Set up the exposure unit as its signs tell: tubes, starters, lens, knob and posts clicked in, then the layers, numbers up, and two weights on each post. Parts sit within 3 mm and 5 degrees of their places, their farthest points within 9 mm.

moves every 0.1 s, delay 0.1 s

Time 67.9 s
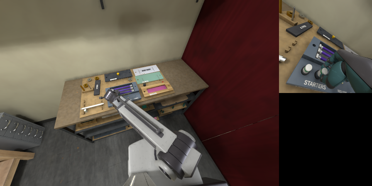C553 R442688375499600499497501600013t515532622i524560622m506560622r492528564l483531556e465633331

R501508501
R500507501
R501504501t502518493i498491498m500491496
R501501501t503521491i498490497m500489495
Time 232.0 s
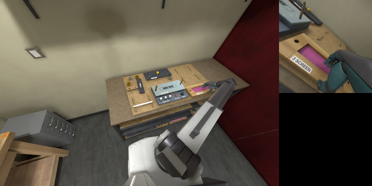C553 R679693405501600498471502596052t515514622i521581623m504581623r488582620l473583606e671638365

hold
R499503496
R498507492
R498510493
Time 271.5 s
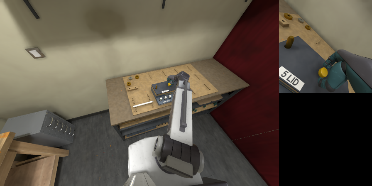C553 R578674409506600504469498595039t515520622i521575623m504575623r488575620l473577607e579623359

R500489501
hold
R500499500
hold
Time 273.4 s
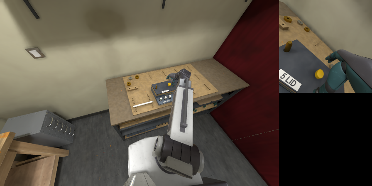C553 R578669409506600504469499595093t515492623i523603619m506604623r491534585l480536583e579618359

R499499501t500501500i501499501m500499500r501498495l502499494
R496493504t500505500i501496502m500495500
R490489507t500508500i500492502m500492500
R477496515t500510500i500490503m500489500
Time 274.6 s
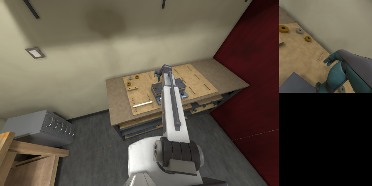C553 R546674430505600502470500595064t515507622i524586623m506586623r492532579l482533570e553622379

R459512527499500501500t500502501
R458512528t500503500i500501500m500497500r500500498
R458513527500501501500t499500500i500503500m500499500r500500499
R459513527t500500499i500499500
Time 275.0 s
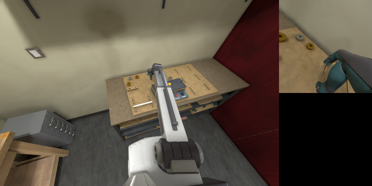C553 R528679441504600500470501595061t515510622i524586623m506585623r492532579l482533570e538627391

R459512527500500502500i500499500m500501500
R459512527i500497500
R459512526500500501500t500505500i500501500m500497499r500499499
R460513525500501501500t500499501i500501500m500501500
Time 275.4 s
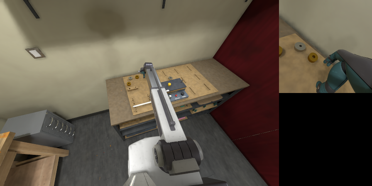C553 R511684451502600500471501596060t515510622i524586623m506584623r492532578l482533570e523632403

R464514524t500501501i499500500m500499500r500500499
R476516516500500501500t500498500i500498500m500502500
R488517508i500499500
R498511502500500501500
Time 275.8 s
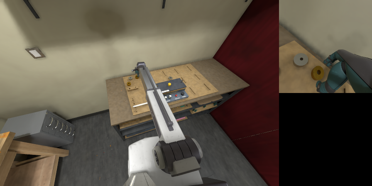C553 R494698467501600499472501596059t515511622i523585623m506584623r492531578l482533570e509644418

hold
R501499500
hold
hold
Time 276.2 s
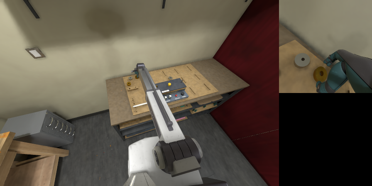C553 R493701468501600499472501596060t515510622i524586623m506585623r492532578l482533570e508647418

hold
hold
R502499500
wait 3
R502505501
R503511502
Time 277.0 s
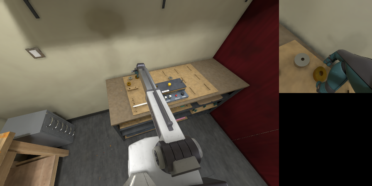C553 R493701468501600499472501596060t515510622i524586623m506585623r492532578l482533570e509647418

R503513502499500501500
R502512501
R501511501
R501508500
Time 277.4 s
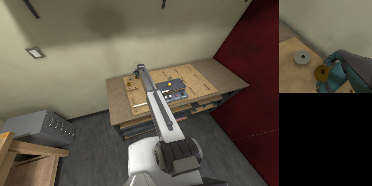C553 R494706468500600498472502596060t515510622i524586623m506585623r492532578l482533570e510651419

R501504500
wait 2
Rt500501500m500498500
Rt500504500i500497500m500495500
Rt500508500i500493500m500491500
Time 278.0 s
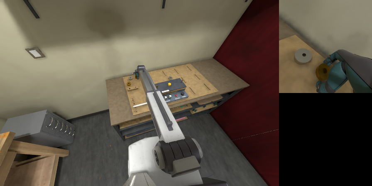C553 R494708468500600498472502596060t515510622i524586623m506585623r492532578l482533570e510653419

Rt500510500i500490500m500489500
Rt500509500i500491500m500495500
Ri500492500m500501500
Rt500498499i500503499m500498499
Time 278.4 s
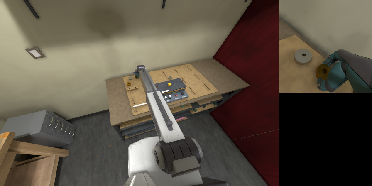C553 R494708468500600498472502596045t515517622i524578623m506577623r492532578l482533570e510653419

Rt500505498i499500499m500493498r500499496l501499498
Rt501512497i499496499m500489497l501499496
Rt501514497i499494500r500499496
Rt501516497i500492500m500488498r500499496l502499496
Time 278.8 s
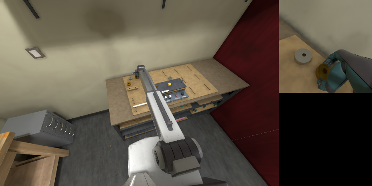C553 R494708468500600498472502596043t515518621i523577623m506576622r492531576l482532568e510653419

Rt501517497i500492500m500487498r500499496l502500496
Rr500499496
Rt501518496i499493499r500499496l501499496
Rr500499496l500499496
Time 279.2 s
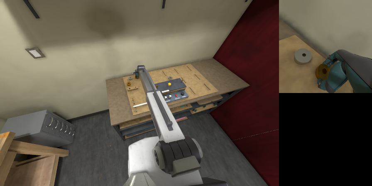C553 R494708468500600498472502596042t516518622i524575623m507575623r492530572l484531563e510653419

R501499500t501514497i499496499m499491497r500499496
R501492500500499500500r500499496l500500497
R502483499t501516497i499495500m500490498r500499496
R508475491500497500500t501517496i499494499m500489497r500500496l500501498
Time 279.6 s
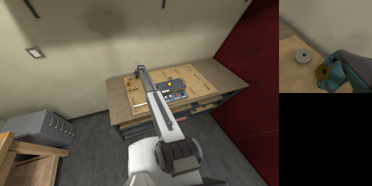C553 R494707468500600498472502596042t516518622i524575623m506575623r492529568l483530559e510652419

R516471481500494500500t501518496i499493499m500488497
R524473471500492500500r500500497
R529477465500491500500r500500497
R531480463500492500500
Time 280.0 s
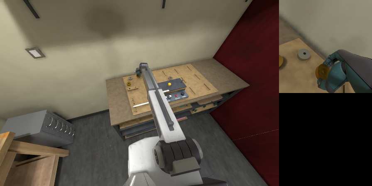C553 R500696461500600499464501593042t516518622i523575623m506575623r492529565l483531556e517642412

R531479463500492500500
R531479462499492500500
R531480462499492500500
R531480463499492500500
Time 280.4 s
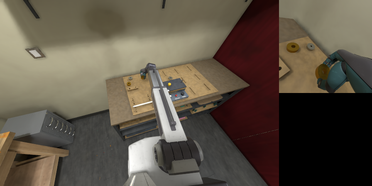C553 R511688447500600500455501589042t516518622i523575623m506575623r492528564l483531556e531635397

R531480463499491500500
R531481463499491500500
R531480463499492500500
R531480463499492500500
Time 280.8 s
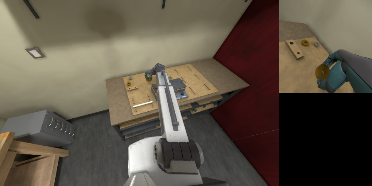C553 R526672423500600499442501581042t516518622i523575623m506575623r492528564l483531556e545620378

R531480463499492500500
R531481463499492500500
R528484466499492499500
R520495476499493499500
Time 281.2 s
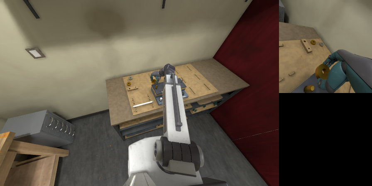C553 R539663407500600499433501574042t516518622i523575623m506575623r492528564l483531556e557614365

R512507488499495500500t500518496
R506508496499497500500
hold
hold
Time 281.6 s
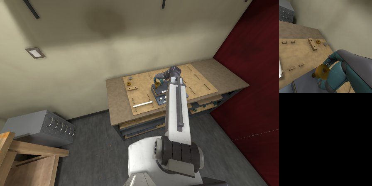C553 R545664400501600499427501568042t516518622i523575623m506575623r492528564l483531556e563614360

hold
hold
R500500501
hold
R500500501
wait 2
R499500500
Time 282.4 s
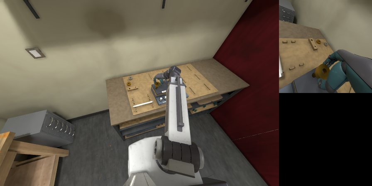C553 R545664400501600499427502568042t515518622i523575623m506575623r492528564l483531556e563614360

R498501499501500500500
R498502499
R498502499
R499504500
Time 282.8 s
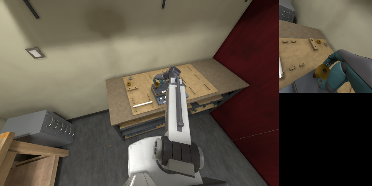C553 R544665399501600499427501568042t515518622i523575623m506575623r492528564l483531556e562615359

R500507500
R501509501
R501509501
R500505501
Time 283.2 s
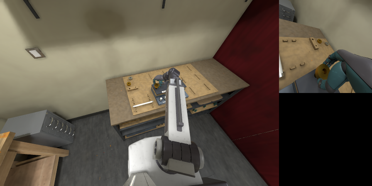C553 R544668399501600500427501568042t515518622i523575623m506575623r492528564l483531556e562617359

hold
hold
hold
R500505500
R500512500
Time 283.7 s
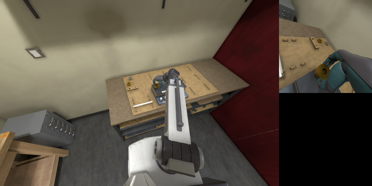C553 R544669399501600500427501568042t515518622i523575623m506575623r492528564l483531556e562618359

R500515501
R501514501
R501512501
R500510500
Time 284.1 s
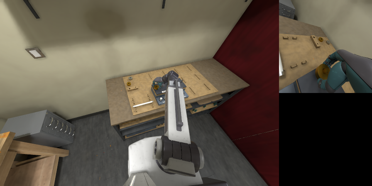C553 R544675399501600499427501568042t515518622i523575623m506575623r492528564l483531556e562623359

R500506500
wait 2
Rt500509499i500497500m500494499r500500499
Rt500501500i500501500m500500499r500500499
Rt500499500m500501500r499500500
